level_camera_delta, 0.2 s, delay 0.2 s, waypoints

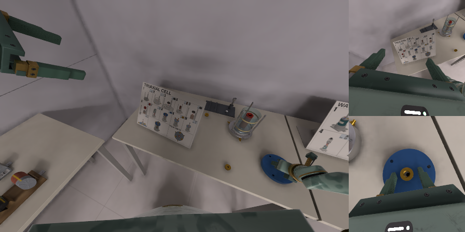R 548 616 214, 29 83 47, 86 -1 -52, 56. L -247 100 278, 42 57 71, 62 40 -68, 110. Base. Camera 1512, 0 73 68, 100 0 0

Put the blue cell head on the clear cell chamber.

R501503502500502500500 L500500500500500500500 B500500500
